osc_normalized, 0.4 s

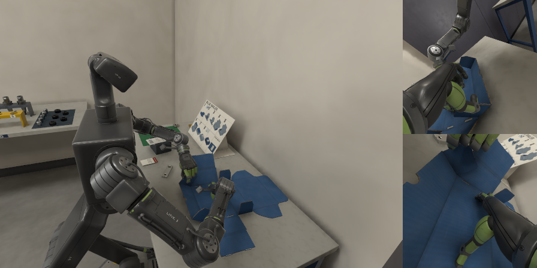R 435 -20 797, 1 2 -100, 18 98 2, 96, tips 14 -37 105, 21 130 107, 3 131 108, -13 130 105, -31 124 84. L 320 70 880, 1 -31 -95, -3 95 -31, 29, tips 19 -16 107, 16 -78 107, 6 -43 74, -10 -40 66, -22 -39 60. Base. Camera 96 -727 1569, 30 84 -45, 95 -31 5

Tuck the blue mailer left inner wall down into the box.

[0.000, 0.000, 0.000, 0.000, 0.000, 0.000, -1.00, 0.008, 0.000, -0.008, 0.000, 0.000, 0.000, 0.000, 0.000, 0.000, 0.000, 0.000, 0.000, 0.000, 0.000, 0.000, 0.246, -0.004, 0.051, 0.000, 0.000, 0.000, 0.39, -0.012, -0.001, -0.003, 0.000, 0.000, 0.000, 0.000, 0.000, 0.000, 0.000, 0.000, 0.000, 0.000, 0.000, 0.000, 0.000, 0.000, 0.000]
